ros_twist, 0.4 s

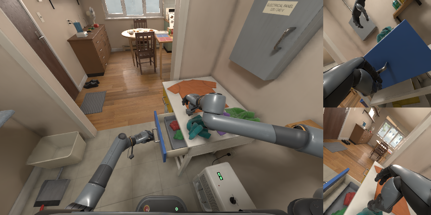R 553 -146 972, 19 5 -98, 96 19 20, 56, tips 16 10 124, 27 83 125, 6 83 125, -16 84 121. L 518 76 682, 31 -48 -82, -45 69 -57, 0, tips 15 -38 123, 24 -49 124, 6 -47 123, -13 -51 121. Base. Head 0 46. Camera 130 2 1416, 70 0 -72, 0 -100 0

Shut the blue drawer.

right_twist: {linear: {x: 0.000, y: 0.000, z: 0.000}, angular: {x: 0.00, y: 0.00, z: 0.00}}
right_gripper: {position: 0.056}
right_thumb: {thumb_x: 0.000, thumb_y: 0.000, thumb_z: 0.000}
right_index: {index_x: 0.000, index_y: 0.000, index_z: 0.000}
right_middle: {middle_x: 0.000, middle_y: 0.000, middle_z: 0.000}
right_ring: {ring_x: 0.000, ring_y: 0.000, ring_z: 0.000}
left_twist: {linear: {x: 0.022, y: -0.096, z: 0.000}, angular: {x: 0.00, y: 0.01, z: -0.03}}
left_gripper: {position: 0.000}
left_thumb: {thumb_x: 0.002, thumb_y: 0.001, thumb_z: -0.003}
left_index: {index_x: 0.000, index_y: 0.000, index_z: 0.000}
left_middle: {middle_x: 0.000, middle_y: 0.000, middle_z: 0.000}
left_ring: {ring_x: 0.000, ring_y: 0.000, ring_z: 0.000}
cmd_vel: {linear: {x: 0.000, y: 0.000}, angular: {z: 0.000}}
head: {pan: 0.00, tilt: 0.00}
